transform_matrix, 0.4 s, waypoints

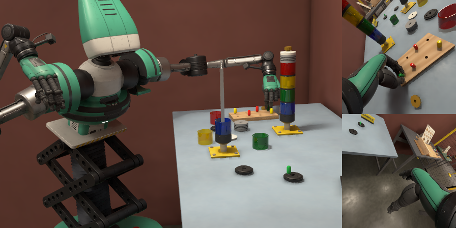R 379 -400 280, 0 0 -100, 100 0 0, 96, tips 15 -12 123, 21 106 124, 4 106 125, -13 107 122, -28 104 102. L 456 651 42, 0 0 -100, -65 76 0, 8, tips 15 -32 125, 24 -54 126, 6 -56 125, -10 -40 66, -22 -39 60. Base. Camera 1509 -1077 580, -67 70 -27, 73 68 -6
right matrix: 0.000 1.000 -0.004 0.379 1.000 0.001 0.002 -0.400 0.002 -0.004 -1.000 0.280; gripper: 0.096; thumb: 0.015 -0.012 0.123; index: 0.021 0.106 0.124; middle: 0.004 0.106 0.125; ring: -0.013 0.107 0.122; little: -0.028 0.104 0.102
left matrix: -0.759 -0.651 -0.004 0.456 -0.651 0.759 -0.002 0.651 0.004 0.001 -1.000 0.042; gripper: 0.008; thumb: 0.015 -0.032 0.125; index: 0.024 -0.054 0.126; middle: 0.006 -0.056 0.125; ring: -0.010 -0.040 0.066; little: -0.022 -0.039 0.060
base: 0.000 0.000 0.000

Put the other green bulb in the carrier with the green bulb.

right matrix: -0.001 1.000 -0.001 0.379 1.000 0.001 0.000 -0.400 0.000 -0.001 -1.000 0.280
left matrix: -0.753 -0.658 -0.003 0.459 -0.658 0.753 0.007 0.647 -0.003 0.007 -1.000 0.063; gripper: 0.000; thumb: 0.016 -0.039 0.124; index: 0.023 -0.054 0.125; middle: 0.006 -0.053 0.125; ring: -0.010 -0.040 0.063; little: -0.021 -0.039 0.057
